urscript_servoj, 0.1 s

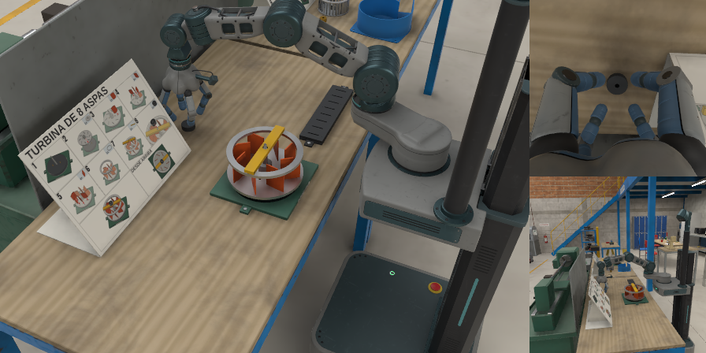R joints 24 -37 55 53 0 72 -34, 718 51 60, 0 0 -100, 68 73 0, 59, tips 0 -38 157, 39 0 157, 0 39 158, -39 0 158. Torso joints 594. Base. Camera -61 1186 1070, 31 -66 -68, -91 -42 -1
servoj([0.4112, -0.6374, 0.9644, 0.9180, -0.0046, 1.2592, -0.5923])
rq_move(162)
set_thumb([0.000, -0.038, 0.157])
set_index([0.039, 0.000, 0.157])
set_middle([0.000, 0.039, 0.158])
set_ring([-0.039, 0.000, 0.158])
set_torso([0.594])
set_base([0.000, 0.000, 0.0000])

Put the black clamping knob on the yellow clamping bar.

servoj([0.4188, -0.6467, 0.9785, 0.9348, -0.0039, 1.2280, -0.5911])
set_thumb([0.000, -0.039, 0.158])
set_ring([-0.039, 0.000, 0.157])
set_base([0.000, 0.000, -0.0002])
